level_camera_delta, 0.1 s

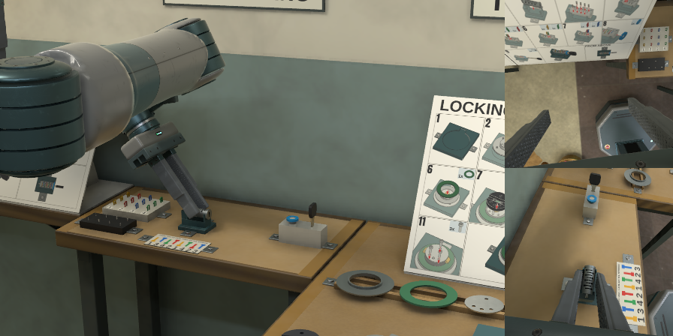R -114 548 1462, 55 79 -28, -43 -2 -90, 23. L -525 284 1528, 0 100 0, 94 0 -35, 128. Camera 590, -1 31 95, 100 2 0

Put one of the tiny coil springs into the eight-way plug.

R492491504500500501508 L500500500500500500500
